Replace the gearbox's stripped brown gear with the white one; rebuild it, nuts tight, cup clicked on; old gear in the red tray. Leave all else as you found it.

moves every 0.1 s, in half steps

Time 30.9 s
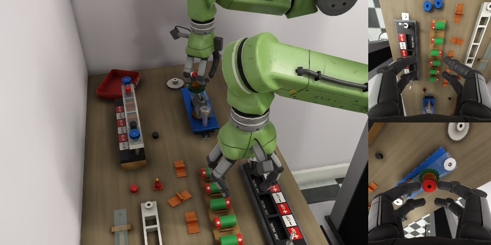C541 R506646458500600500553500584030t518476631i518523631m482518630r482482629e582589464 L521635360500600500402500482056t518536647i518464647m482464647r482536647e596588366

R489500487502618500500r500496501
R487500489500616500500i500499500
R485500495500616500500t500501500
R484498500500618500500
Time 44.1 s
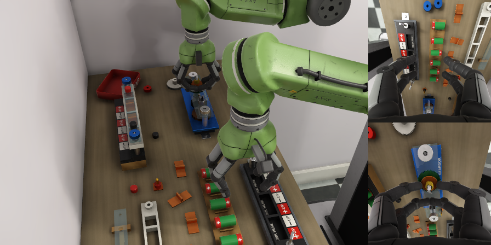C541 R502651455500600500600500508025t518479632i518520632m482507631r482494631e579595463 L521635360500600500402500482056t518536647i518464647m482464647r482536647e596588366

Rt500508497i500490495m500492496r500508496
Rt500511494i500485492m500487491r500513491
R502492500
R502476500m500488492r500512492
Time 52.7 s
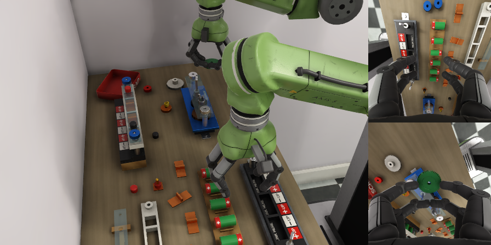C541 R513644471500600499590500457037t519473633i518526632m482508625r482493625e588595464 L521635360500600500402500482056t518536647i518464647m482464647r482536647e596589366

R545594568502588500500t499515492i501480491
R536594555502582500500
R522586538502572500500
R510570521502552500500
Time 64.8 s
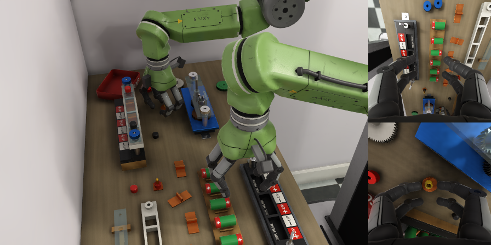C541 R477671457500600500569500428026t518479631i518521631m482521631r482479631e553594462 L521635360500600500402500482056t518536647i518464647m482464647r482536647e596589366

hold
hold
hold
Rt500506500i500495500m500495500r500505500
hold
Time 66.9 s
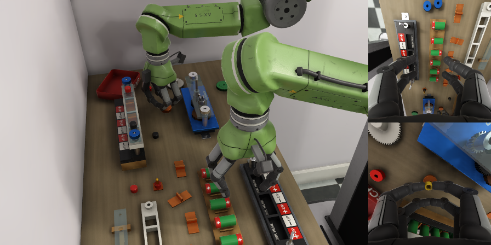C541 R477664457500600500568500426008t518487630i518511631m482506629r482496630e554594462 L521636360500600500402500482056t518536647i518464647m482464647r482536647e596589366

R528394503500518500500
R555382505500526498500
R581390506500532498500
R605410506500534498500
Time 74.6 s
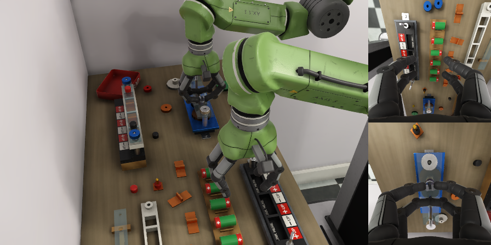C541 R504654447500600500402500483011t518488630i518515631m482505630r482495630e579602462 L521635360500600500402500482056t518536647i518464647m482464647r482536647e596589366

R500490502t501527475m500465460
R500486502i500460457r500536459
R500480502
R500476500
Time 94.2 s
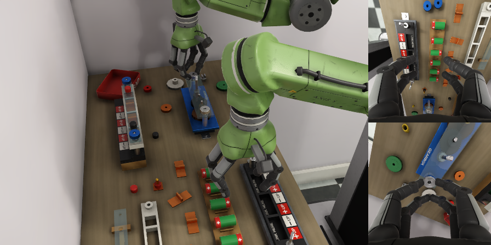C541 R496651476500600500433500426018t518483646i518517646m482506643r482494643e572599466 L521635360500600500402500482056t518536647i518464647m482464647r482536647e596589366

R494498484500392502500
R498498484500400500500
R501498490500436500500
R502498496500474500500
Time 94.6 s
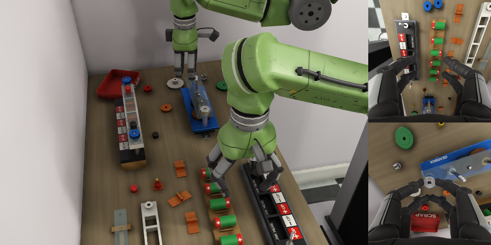C541 R495651473500600500491500400018t518483646i518517646m482506643r482494643e571599466 L521635360500600500402500482056t518536647i518464647m482464647r482536647e596589366

hold
hold
R504498500500504500500t500509497i500486495m500495498r500505498
R504498502500512500500t500503499i500495498m500498499r500502499
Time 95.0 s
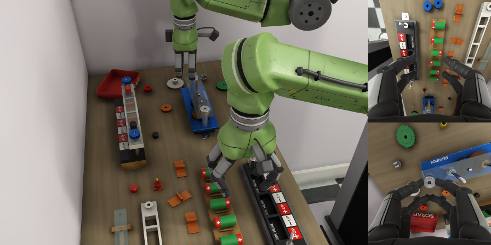C541 R495651473500600500492500400018t518483646i518517646m482506643r482494643e571599466 L521635360500600500402500482056t518536647i518464647m482464647r482536647e596589366

R505498508500546500500t500499500i500501500m500501500r500499500
R507498513500582500500t500499500i500501500
R510498515500604500500t500498500i500502500m500502500r500498500
R512498515500608500500t500498500i500502500m500502500r500498500
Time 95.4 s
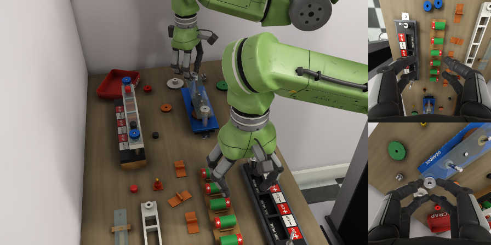C541 R496650475500600500446500416023t518481647i518520647m482508643r482493643e572599466 L521635360500600500402500482056t518536647i518464647m482464647r482536647e596589366

R513500513500608500500t500496500i500503500m500504500r500496500
R515500509500608500500t500497499
R517500504500608500500t500499500i500501500m500507502r500492502
R518498502500608500500m500508503r500491503
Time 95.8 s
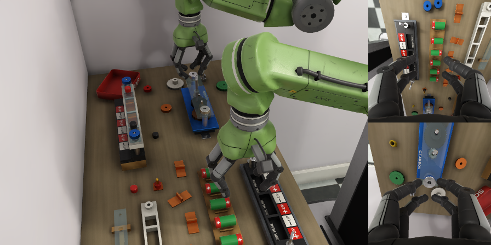C541 R499651478500600500403500476029t518478646i518522647m482512643r482488643e574600466 L521635360500600500402500482056t518536647i518464647m482464647r482536647e596589366

R520498500500608500500m500508503r500491503
R520498498500608500500m500506502r500494502
R518498494500608500500m500504501r500496501
R515500490500602500500
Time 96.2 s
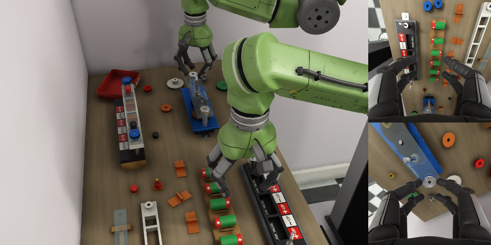C541 R502650477500600500413500550028t518478647i518522647m482520646r482479646e577602466 L521635360500600500402500482056t518536647i518464647m482464647r482536647e596589366

R509500493500566500500m500502500
R504500498500526500500
Rr500499500
R502498500500500500500
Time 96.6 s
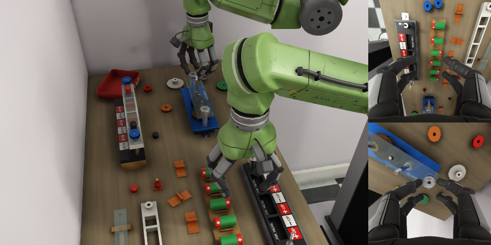C541 R503651476500600500432500573028t518478647i518522647m482522646r482478646e578602466 L521635360500600500402500482056t518536647i518464647m482464647r482536647e596589366

Rt500503500i500497500m500498500r500503500
R502498500500498500500t500505500i500494500m500496500r500505500
R500498500500496500500t500505500m500496500
R500498500500494500500t501500500i500495500m500496500r500504500
R500498500500494500500t500503499i500496498m500498499r500503499
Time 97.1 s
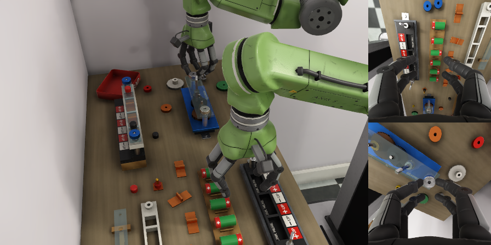C541 R503650476500600500430500572021t518481647i518519647m482518646r482483646e578602466 L521635360500600500402500482056t518536647i518464647m482464647r482536647e596589366

R500500500500494500500t500508497i500489496m500492497r500509497
R500500500500488500500t500513495i500483493m500486494r500514494
R496498504500454500500i500484494m500488496
R491498507500418500500t500512496i500484494m500492497
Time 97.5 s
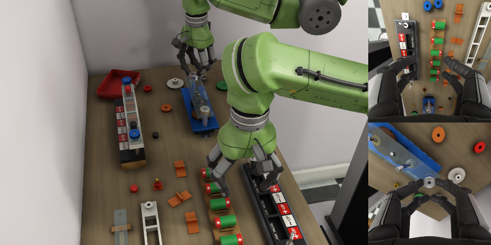C541 R503651477500600500421500561019t519483646i518517646m482507642r482494642e577602466 L521635360500600500402500482056t518536647i518464647m482464647r482536647e596589366

R486498505500398500500r500503499
R486498503500394502500t500513495i500482493m500495498r500505498
R486498501500394502500i500481493m500494498r500506498
R486498497500394500500
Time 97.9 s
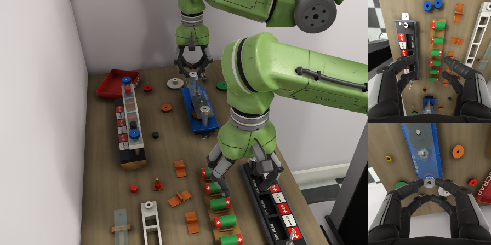C541 R499651478500600500400500492018t519483646i518517647m482507642r482494642e575601466 L521635360500600500402500482056t518536647i518464647m482464647r482536647e596589366

R485498493500394500500i500481492
R487498491500394500500
R491496489500394500500
R493498487500392500500
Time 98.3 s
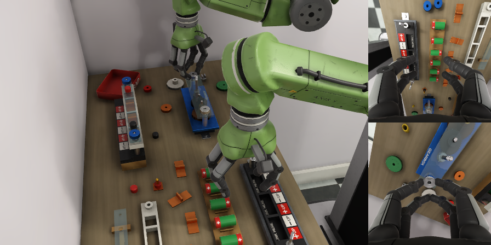C541 R496650476500600500433500426018t519483646i518517647m482507642r482494642e572599466 L521635360500600500402500482056t518536647i518464647m482464647r482536647e596589366

R494498484500394500500
R498496484500400500500
R501498490498436500500
R502498496498474500500
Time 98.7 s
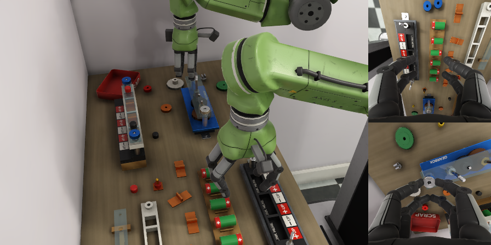C541 R495651473500600500491500400018t519483646i518517647m482507642r482494642e571598466 L521635360500600500402500482056t518536647i518464647m482464647r482536647e596589366

hold
hold
R502498502500502500500t500510496i501486494m500496498r500504498
R502498502500512500500t500503499i500495498m500499499r500501499
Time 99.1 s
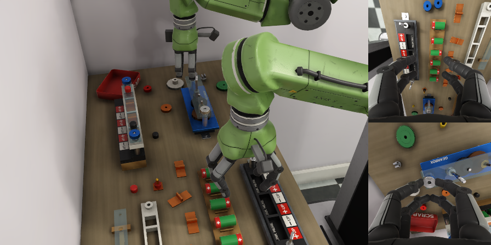C541 R495651473500600500492500400018t519483646i518517647m482507642r482494642e571598466 L521635360500600500402500482056t518536647i518464647m482464647r482536647e596589366

R505498508500546500500t500499500i500501500m500501500r500499500
R507496513500582500500t500498500i500501500m500501500r500499500
R510498515500604500500t500498500i500502500m500502500r500498500
R511498513500608500500t500497500i500502500m500502500r500498500
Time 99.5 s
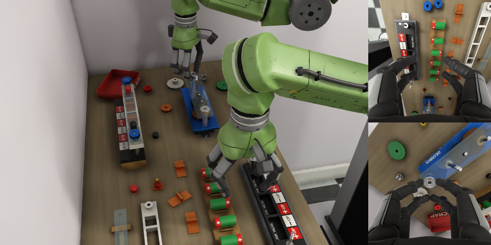C541 R496650475500600499447500416023t519481647i518520647m482508643r482493643e572599466 L521635360500600500402500482056t518536647i518464647m482464647r482536647e596589366

R513500513502608500500t500496500i500503500m500504500r500496500
R515500511502608500500t500498500
R517500506500608500500m500508502r500491502
R518498502500608500500m500509503r500490503
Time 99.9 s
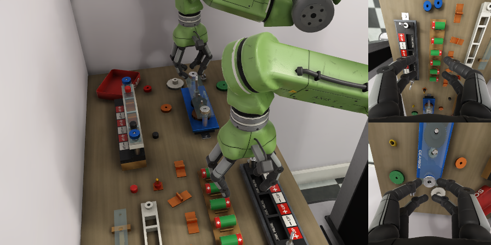C541 R499650478500600500403500476029t519478647i518522647m482513643r482488643e574600466 L521635360500600500402500482056t518536647i518464647m482464647r482536647e596589366

R520498498500608500500m500508503r500491503
R520498496500608500500m500506502r500494502
R518498494500608500500
R515500492500602500500m500502501r500498501
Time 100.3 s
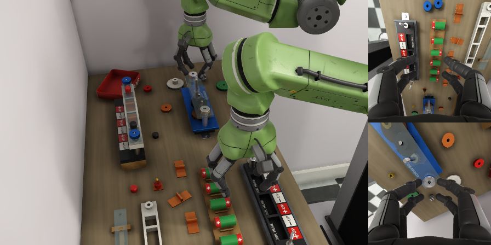C541 R502650477500600500413500550029t519478647i518523647m482521646r482479646e577601466 L521635360500600500402500482056t518536647i518464647m482464647r482536647e596589366

R509500493500566500500
R506498495500528500500
R502498500
hold
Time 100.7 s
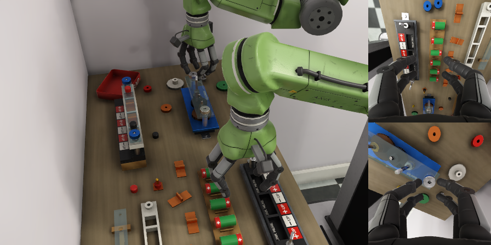C541 R503650476500600500432500574029t519478647i518523647m482522647r482478647e578602466 L521635360500600500402500482056t518536647i518464647m482464647r482536647e596589366

R500500500500498500500t500503500i500496500m500497500r500503500
R502498500500496500500t500505500i500494500m500495500r500505500
R502498500500494500500t500505500m500495500r500505500
R502498500500494500500t500501500i500498500m500499500r500501500
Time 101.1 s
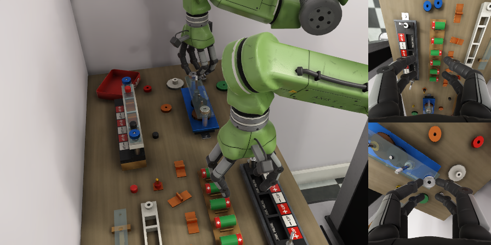C541 R503650476500600500431500572022t519481647i518519647m482518647r482482647e578602466 L521635360500600500402500482056t518536647i518464647m482464647r482536647e596589366

R500500500500494500500t500505498i500492497m500494498r500506498
R500500500500494500500t500509496i500485494m500488495r500512495
R500500502500488500500t500512495i500481492m500484493r500516493
R496498504500456500500i500483493
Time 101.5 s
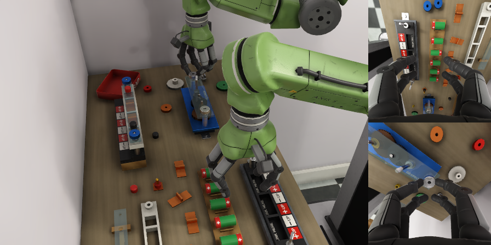C541 R503651477500600500427500568019t519482646i518517646m482508643r482492643e578602466 L521635360500600500402500482056t518536647i518464647m482464647r482536647e596589366

R491498507500418500500t500513495i500481493m500492497r500508497
R486498505498398502500
R486496503498394502500
R486498501500394500500i500482493
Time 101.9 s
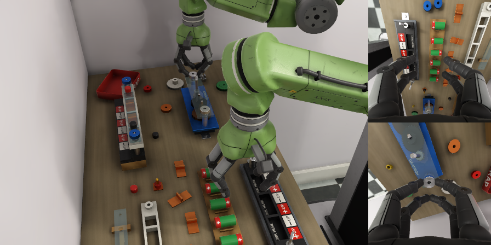C541 R500650478500600499401500511018t519482646i518517647m482506642r482494642e575601466 L521635360500600500402500482056t518536647i518464647m482464647r482536647e596589366

R486498497500394500500
R485498493500394500500
R487498491500392502500
R489496489500392502500
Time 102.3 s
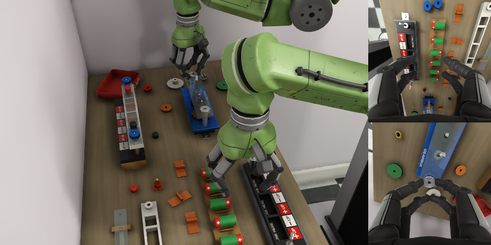C541 R497650477500600500420500440018t519483646i518517647m482506642r482494642e572600466 L521635360500600500402500482056t518536647i518464647m482464647r482536647e596589366

R493496487500394500500
R495498486500394500500
R497498486500400500500
R501496490500436502500
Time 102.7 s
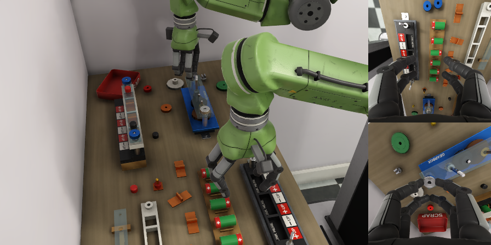C541 R495650474500600500481500402018t519483646i518517647m482506642r482494642e571598466 L521636360500600500402500482056t518536647i518464647m482464647r482536647e596589366

R502498496500474502500
R502498500
hold
Rt500509497i500485494m500495498r500505498
R502498502500502500500t500503499i500495498m500498499r500502499
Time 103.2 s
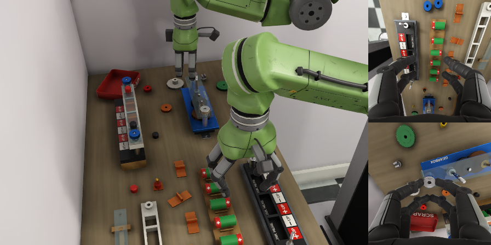C541 R495650473500600500493500400018t519483646i518517647m482506642r482494642e571598466 L521635360500600500402500482056t518536647i518464647m482464647r482536647e596589366

R502498502500510500500t500499500i500501500m500501500r500499500
R505498508500546498500t500499500i500501500
R507498513500584498500t500498500i500501500m500502500r500498500
R510498515500604500500t500498500i500502500m500502500r500498500
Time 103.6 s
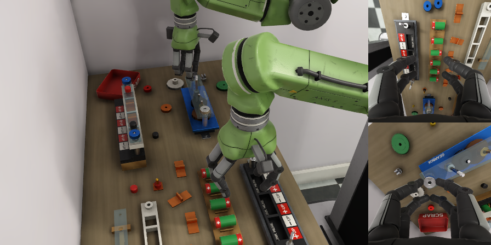C541 R496650475500600500463500407022t519481646i518519647m482508643r482492643e571599466 L521635360500600500402500482056t518536647i518464647m482464647r482536647e596589366

R509498513500608500500t500497500i500503500m500503500r500497500
R513500513500608500500t500499500
R515500511500608500500m500505501r500495501
R519500506500608500500m500508503r500492503
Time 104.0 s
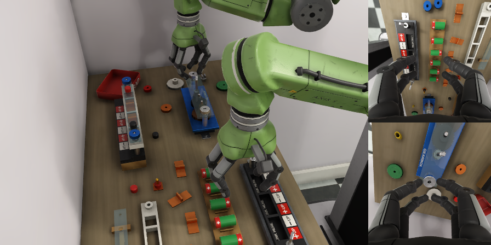C541 R498650477500600500409500458027t519479646i518522647m482511643r482489643e573600466 L521635360500600500402500482056t518536647i518464647m482464647r482536647e596589366

R518498502500608500500t500499500m500509503r500491503
R520498498500608500500m500508503r500492503
R520498496500608500500
R517498492500608500500m500503501r500497501
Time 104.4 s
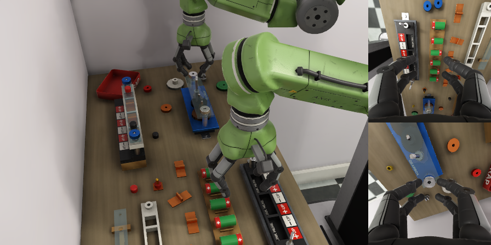C541 R501650477500600500405500533028t519478646i518522647m482520646r482480646e577601466 L521635360500600500402500482056t518536647i518464647m482464647r482536647e596589366

R515500492500602498500
R510500495500566498500
R504498498500526500500m500501500r500499500
hold
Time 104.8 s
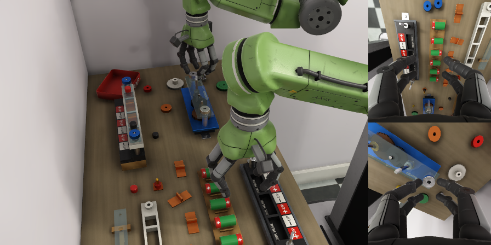C541 R503650476500600500432500573028t519478646i518522647m482521646r482479646e578602466 L521635360500600500402500482056t518536647i518464647m482464647r482536647e596589366

hold
R502500500500498500500t500502500i500496499m500497500r500503500
R502500500500496500500t500504500i500494499m500495500r500505500
R502498500500494500500t500504500i500494500
R500498500500494500500t500504500i500496500m500496500r500504500
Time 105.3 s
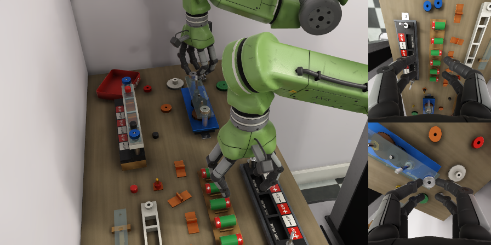C541 R503650476500600500430500571022t519480647i518519647m482518647r482482647e578602466 L521635360500600500402500482056t518536647i518464647m482464647r482536647e596589366

R500498500500494500500t500502499i500496499m500496499r500504499
R500500500500488500500t500507497i500489495m500490496r500510496
R496500504500454502500t500512495i500483492m500485493r500515493
R491498507500418502500i500483492m500487494r500513494
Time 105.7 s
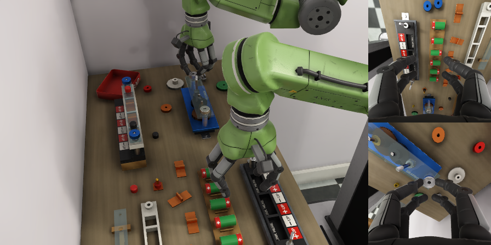C541 R502650477500600500420500561019t519482646i518517646m482509643r482491643e578602466 L521635360500600500402500482056t518536647i518464647m482464647r482536647e596589366

R486498505500398500500t500513495i500482493m500491496r500509496
R486496503500394500500t500512496m500494498r500506498
R486496501500394500500
R486496497500394502500
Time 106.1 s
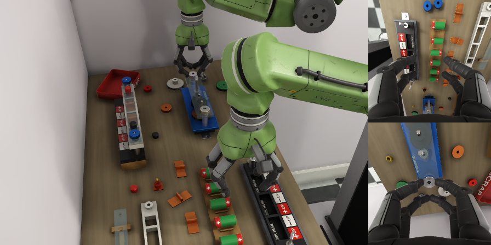C541 R499650478500600500400500492019t519482646i518517646m482506642r482494642e574600466 L521635360500600500402500482056t518536647i518464647m482464647r482536647e596589366

R485498493500394502500
R487498491500392500500
R489496489500392500500
R493498487500394500500
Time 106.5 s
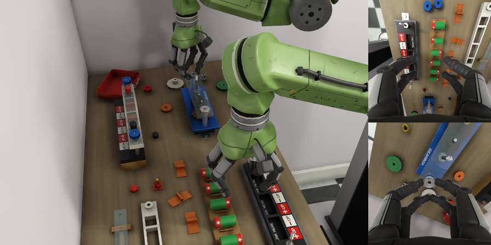C541 R496650476500600500433500426019t519482646i518517646m482506642r482494642e572599466 L521635360500600500402500482056t518536647i518464647m482464647r482536647e596589366

R495498486500394500500
R497496486500400500500
R501496490500436500500
R502498496498474502500
